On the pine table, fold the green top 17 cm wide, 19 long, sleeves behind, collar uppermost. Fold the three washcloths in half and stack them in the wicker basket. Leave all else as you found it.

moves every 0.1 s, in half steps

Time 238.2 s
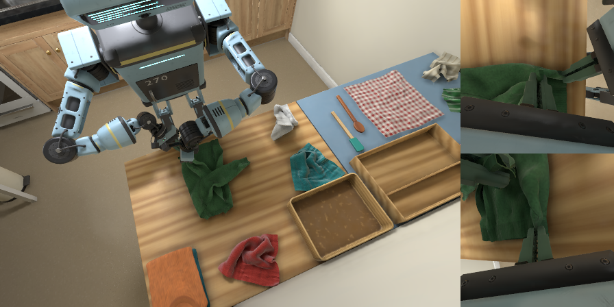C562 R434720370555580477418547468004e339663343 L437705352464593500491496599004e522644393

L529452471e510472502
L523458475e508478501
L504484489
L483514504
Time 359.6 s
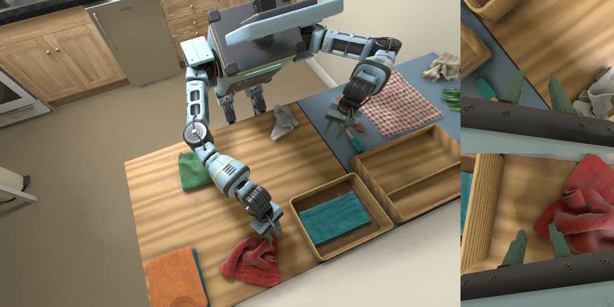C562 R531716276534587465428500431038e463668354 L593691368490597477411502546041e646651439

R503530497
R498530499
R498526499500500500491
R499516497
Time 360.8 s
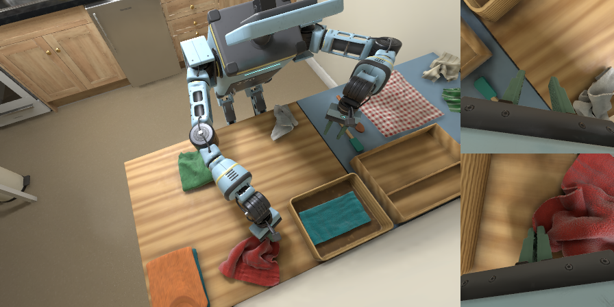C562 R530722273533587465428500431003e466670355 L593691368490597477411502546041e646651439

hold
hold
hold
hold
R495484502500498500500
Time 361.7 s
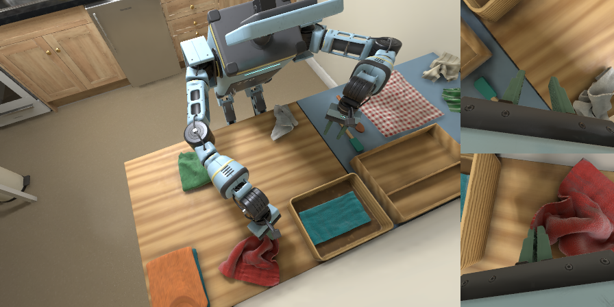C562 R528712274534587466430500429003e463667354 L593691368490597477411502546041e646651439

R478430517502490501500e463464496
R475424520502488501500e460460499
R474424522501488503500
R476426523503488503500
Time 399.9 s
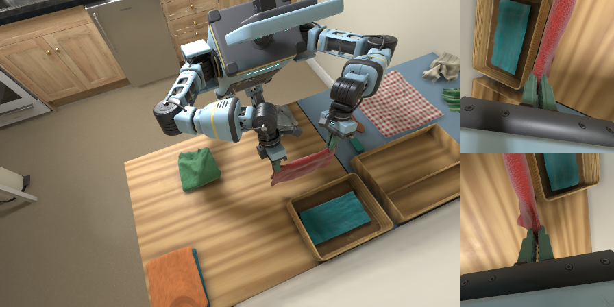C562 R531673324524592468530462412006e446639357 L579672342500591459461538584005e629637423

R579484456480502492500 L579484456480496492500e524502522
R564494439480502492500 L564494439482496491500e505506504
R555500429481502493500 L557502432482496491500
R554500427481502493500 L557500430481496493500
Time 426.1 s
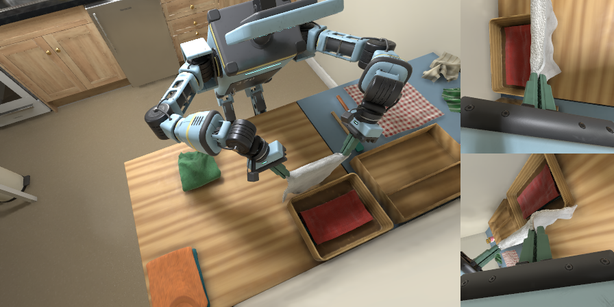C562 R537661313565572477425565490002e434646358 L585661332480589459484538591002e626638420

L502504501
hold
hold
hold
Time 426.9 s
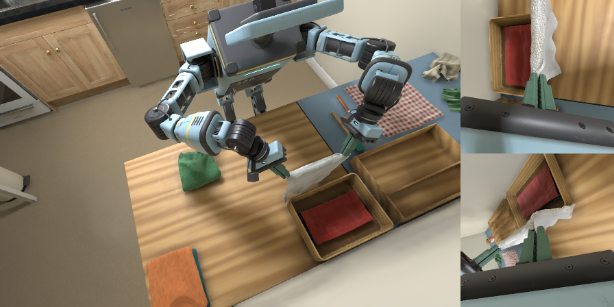C562 R537662313565572477425565490002e434646358 L585662332480589460484538591002e626639420

hold
hold
hold
R497522503 L500520504
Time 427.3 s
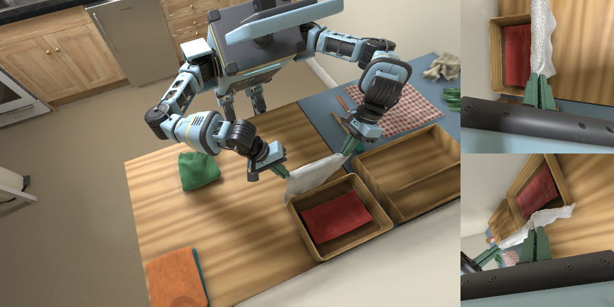C562 R537662313565572477425565490002e434646358 L585662332480589460484538591002e626639420

R494540510 L498536512
R487542527 L493538529e528510522
R480530546502502501500 L484528547498502499500e534508528
R476522555503502503500e460500514 L479522558e535510531
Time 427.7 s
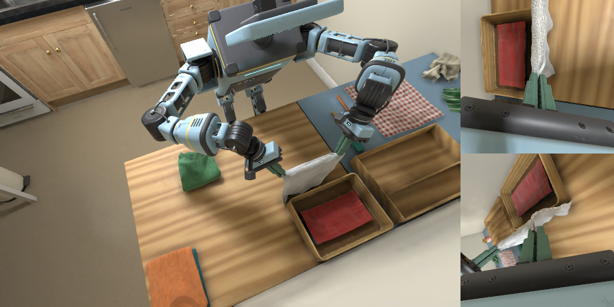C562 R535669317565572476425565490002e429650360 L584668336481589459485538591002e632641424

R476524557503502503500e462498515 L479524558499500497500e531508529
R476534555505502504500e464506516 L480534557499500497500e527506525
R476542555507504503500e465512512 L478542556499502497500
R476546555507504505500e467510513 L478546556
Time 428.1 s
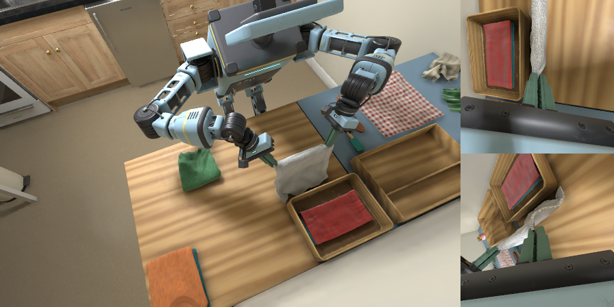C562 R530676330563574477423564494002e422651363 L578675349482589458486540591002e638643430

R476546555505504504500 L478546556499502497500
R478548551505504504500 L481548555499502497500
R480554550507504505500 L480552552499504497500
R480556550507502505500 L480556552
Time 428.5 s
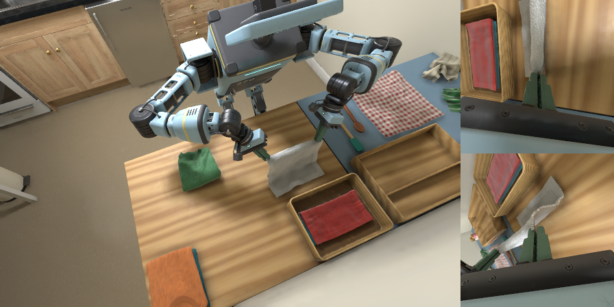C562 R525686342561576478422562498002e416654365 L574685360482588457489542590002e642648434

R479556550505502504500 L482556553499502497500
R479554550506504502500 L480554550499502497500
R479552548507504503500 L481554548499502497500
R481550544507504505500 L483550545497502497500e511518511
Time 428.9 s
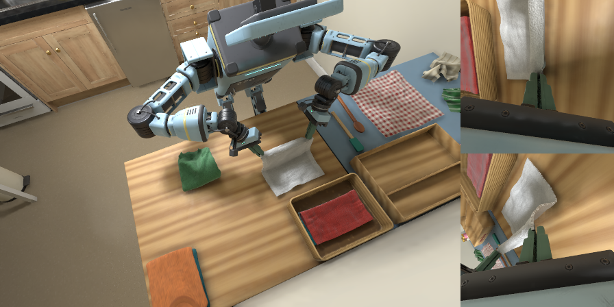C562 R521698352559578480420561502002e412658368 L570697371482588456491543590002e645653436

R484548541505504504500 L486546542e504516506
R485546539505504504500 L485544539499502497500e505516504
R484544537505504504500 L485546537499504497500
R484544535505504504500 L486544535497504497500
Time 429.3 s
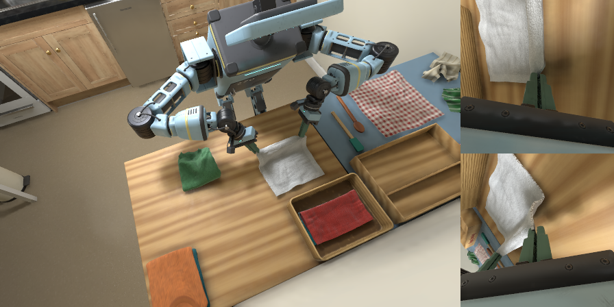C562 R518707360556580482419558507002e409662370 L567707379483588455493544589002e646657437

R486544535505502504500e494510504 L488542536
R488538530506502502500 L490538531
R491530522504502501500 L491532522499502497500
R491530518503502503500 L493530519
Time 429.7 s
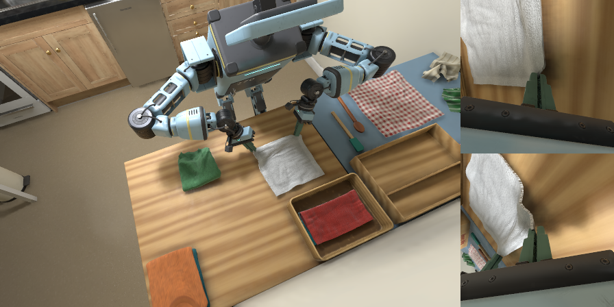C562 R516715366555582483418557510002e408665370 L565715385483587454494545589002e646662438

R491528518503502503500 L493526517
R496516511 L496516511
hold
hold
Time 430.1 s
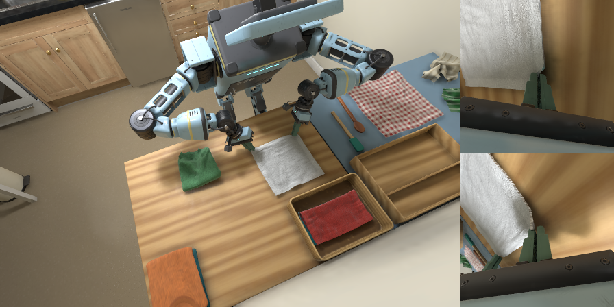C562 R515719369554583484418556511002e408667371 L563719388484587454495546589002e645665437

L502500501
R498500499500500500516 L502500501498500499520
R498498499501500503500
R500496500
hold
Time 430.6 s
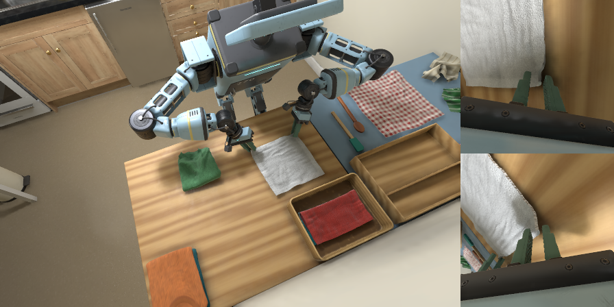C562 R514719369553583484417555511018e408666371 L563719388484587453495546588022e645665438

R500498500501500503500 L500498500502500501500
R494490498505496508500 L502488501508500501500
R491478496509490516504 L504476501514500501503
R488472498512486520500 L505470504518498503500
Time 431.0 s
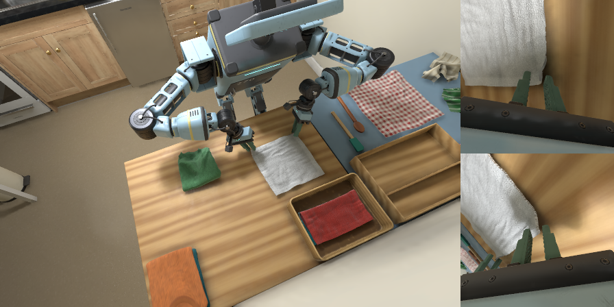C562 R513717369548587489414549510022e410664369 L564717388483589458495541591025e645662437

R488474498512484520500 L506472502518498503503
R497482492503478514500 L509480488516496502500
R505488487496472509503 L509488476516492502500e494482489
R508492484493468508500 L512492468516490502500e491486486
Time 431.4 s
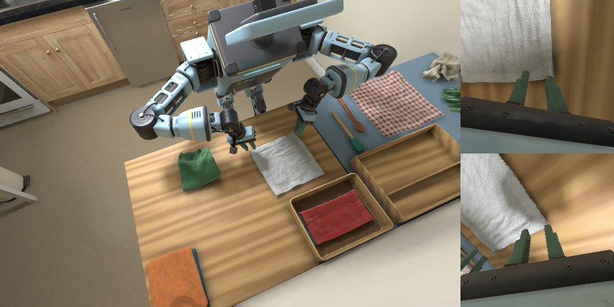C562 R512713367540592498408540500025e414660367 L565712387483593468492531595028e645658436

R508494484491468507500e522486487 L513492466514490501505e491490486
R508494484491468507500 L515492467514490501500e489494485
R509492482493468508504 L514490469514490503500e490492487
R509494482493468508500 L514492469514488503500
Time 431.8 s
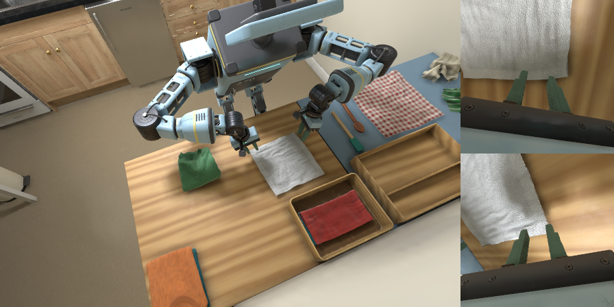C562 R514711363534594501410533473029e418657364 L568710379483596479483518597033e642656433

R508494484491468507500 L514494469514488501504
R507492483491468507500 L512502468513490501500
R507492481491468507503 L510510469508490501500
R509494482491468507500 L511514472508490501500
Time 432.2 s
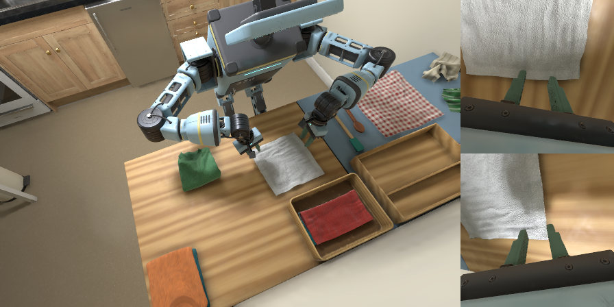C562 R516710360529596503416527453032e423656362 L571710373484598486476510597037e639656429

R509492482493468508500 L511514472508490501505
R509492482493468508500 L509514471508490501500
R507494481491468507503 L509514471508490501500
R508500484492466505500 L509512471506490500500
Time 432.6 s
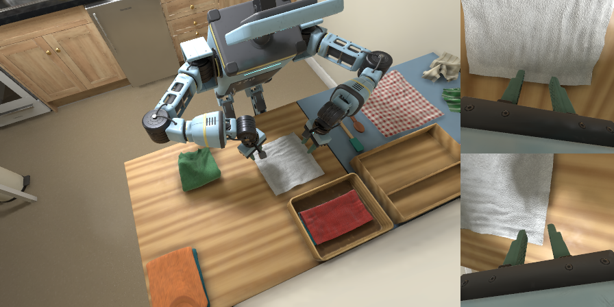C562 R518708356522598503431518430035e428655359 L573713366484598492468503595042e636658426

R508504486495466502500 L508510475506490500500
R509508488495466502500 L506508485
R507508488495468502500 L502504494
R510508487495468502500e515496495 L501500498500498500500
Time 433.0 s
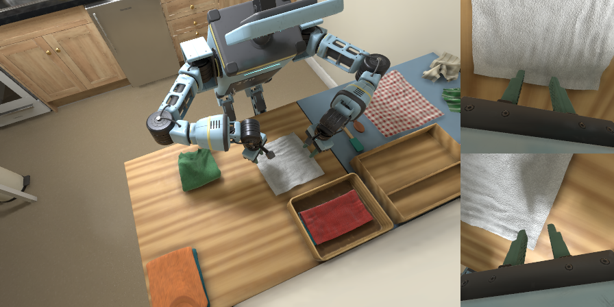C562 R520709353519598504448513416035e432655358 L574715362484598494464500593042e635659424

R510508487496466500503
R508508486495466502500
R507508488495468502504
R510508487495468502500
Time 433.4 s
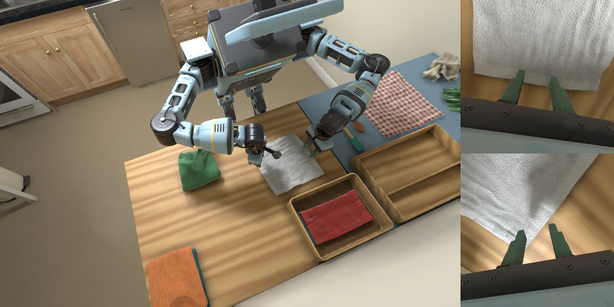C562 R522711350516599505473509404039e435656357 L574715362484598494463500593042e634659424

R510508487495466502500
R510508487495466502500
R508506486496468500500
R508508486496468500500
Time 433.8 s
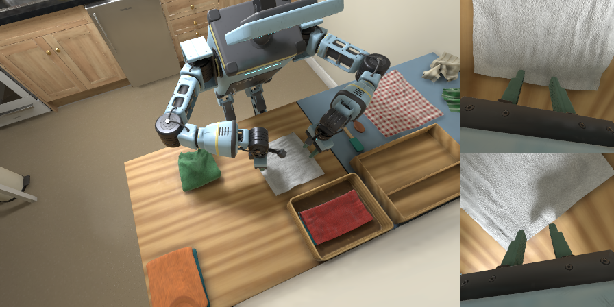C562 R523713347514599505497506400039e439657356 L574715362484598494463500593042e634659424

R510508487495466502503
R510508487495466502500e521496495
R508508486495468502500
R508508486495468502500
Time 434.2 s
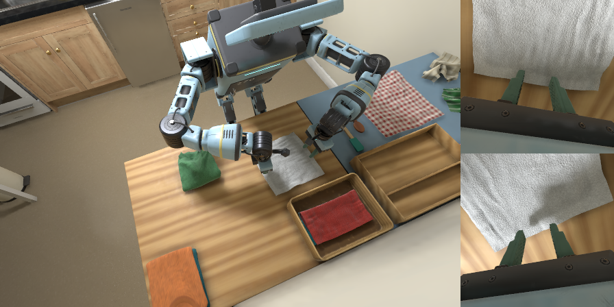C562 R525714344511599505522502403042e443657355 L574715362484598494463500593042e635660424

R507506488495468502500
R505504491496480500500
hold
R500500500500500500500
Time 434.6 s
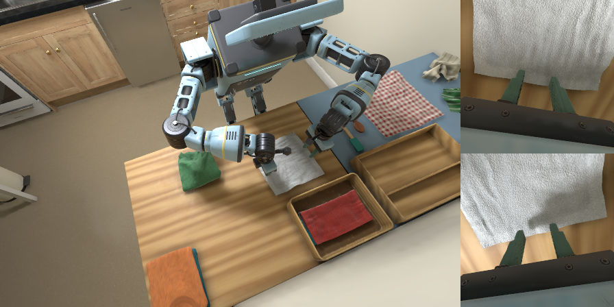C562 R527715342510599504537500407042e445657355 L574715362484598494463500593042e635659424

hold
R500502500 L499504502
R501516498500498500500 L497516503500498500500e500500500
R503532499500494500500 L494528504500496500500
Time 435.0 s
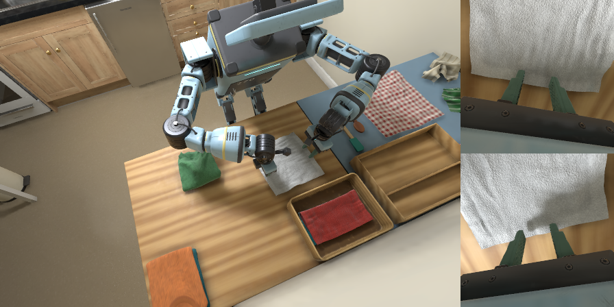C562 R527717342510599504538500407042e445658355 L574717363484598494462500593042e635660424

R503540499500492500500 L492534503500494500500
R504536500500494500500 L493534506500492500500
R502522501 L497522503
L499508502
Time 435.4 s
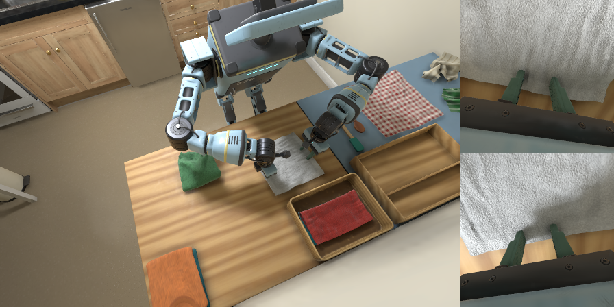C562 R527723342509599504541500409042e446662355 L573722363484598492458500591042e634662424

hold
hold
R500504500500498500492 L499506502502500501491
hold
hold
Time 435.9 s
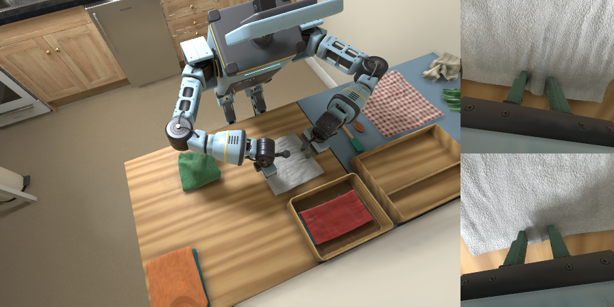C562 R527723342509599504542500409035e446662355 L573722364484598493458500591034e634662424

hold
R500504500502500501490 L500506500500500500493
R500504500502500501490
R499506502500500500503
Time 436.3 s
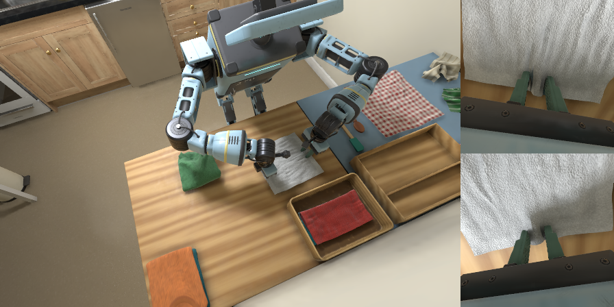C562 R527723342509599504542500409028e446662355 L573722364484598492458500591027e634662424

hold
hold
R500504500
R500504500502500501490 L500506500500502500490
R500504500502500501490 L500506500500502500490
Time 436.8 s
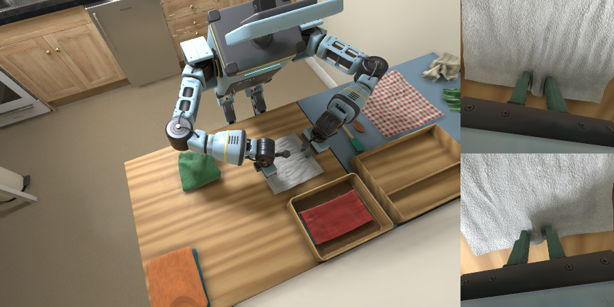C562 R527723342509599504542500409027e446662355 L573722364484598492458500591027e634662424

L500506500502500501500
hold
R500506500500500500492 L500506500500500500493
hold
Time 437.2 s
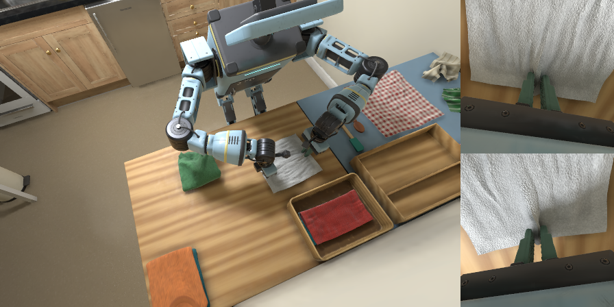C562 R527723342509599504542500409011e446662355 L573722364484598493458500591011e634662424

hold
hold
R499504502500502500496 L502506501502500501496
hold
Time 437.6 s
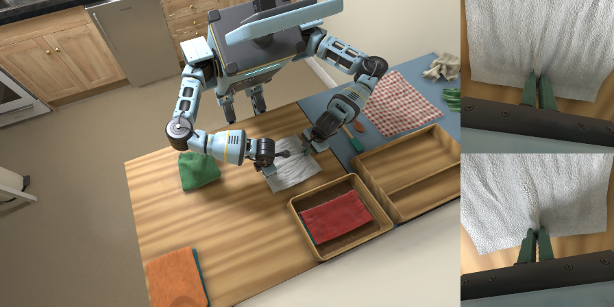C562 R527723342510599504541500409006e446662355 L573722364484598493458500591006e634662424

hold
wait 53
R500492500 L503492499
R500478500e500482500 L501478498
R501466498 L501468498
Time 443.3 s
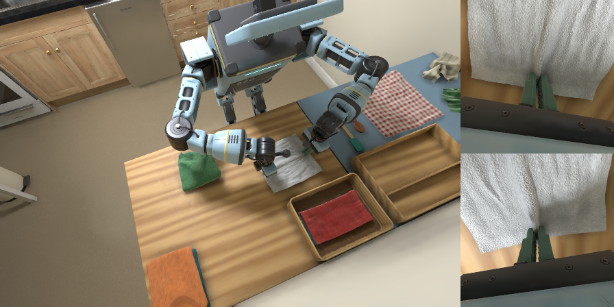C562 R527721342509599504541500409006e446660355 L573720363484598493458499591006e635661424

R500460500 L500460500
R500446500499502497500 L503446497497502497500
R503432499495506496500 L505430493493504495500e501460503
R503424499491508495500 L505422491491506495500e500450504
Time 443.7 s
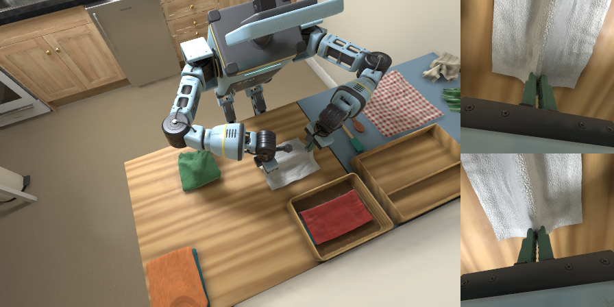C562 R527709342511599502539498408006e445655355 L573709363485599491460502592006e635656424

R504422500491508495500 L507422492491506495500
R511428498490506494500 L513428490490502494500
R517436494488504493500e507462505 L520436488488500493500
R520438493487502495500 L523440485487498495500
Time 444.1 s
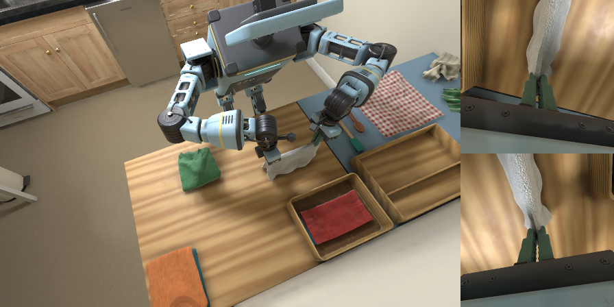C562 R530694342516599494535488407005e444647356 L576693361490598483462512592006e635647426

R520438493485502494500 L523438485487498495500
R520438493485502494500 L523438485485498494500e505466515
R521442491485502494500 L524440483485496494500e506466517
R529452475483502493500 L531452471483496493500
